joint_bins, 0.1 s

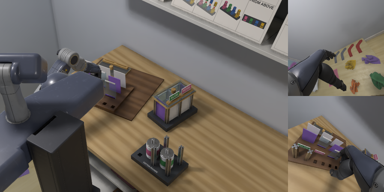R joints 7 51 64 109 -58 -85 4, 260 -581 162, -1 0 -100, -19 -98 0, 23, tips 15 21 125, 15 73 126, 6 44 74, -10 40 66, -21 39 59. L joints -58 79 38 77 -59 -98 0, 544 -43 337, 0 0 -100, -100 0 0, 96, tips 15 12 123, 21 -106 124, 4 -106 125, -13 -107 122, -28 -104 102. Torso joints 578. Base. Camera -668 465 1292, 39 -64 -66, -85 -53 1

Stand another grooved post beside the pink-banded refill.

129 130 125 118 133 131 126 60 128 128 128 128 128 128 128 128 128 128 128 128 128 128 128 128 128 128 128 128 128 128 255 128 128 128 128 128 128 128 128 128 128 128 128 128 128 128 128 128 128 128
